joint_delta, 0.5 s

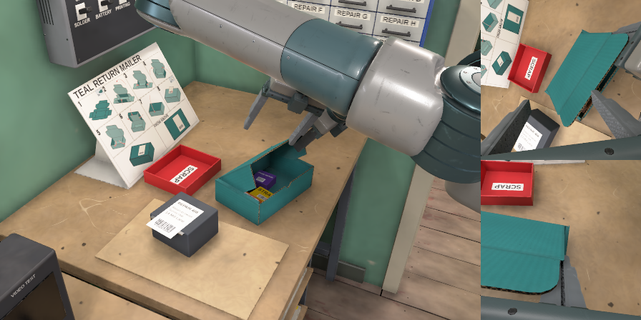R joints 39 28 -62 121 19 -93 60, 591 -87 122, 57 8 -82, 15 -99 0, 2. L joints 103 19 -117 127 60 -78 71, 553 68 243, 48 6 -88, -59 -72 -37, 105. Torso joints 840. Base. Camera -111 738 794, 63 -54 -56, -65 -76 2

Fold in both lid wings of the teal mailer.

R502504506527516470505512 L497502498495496502496499 B500500500
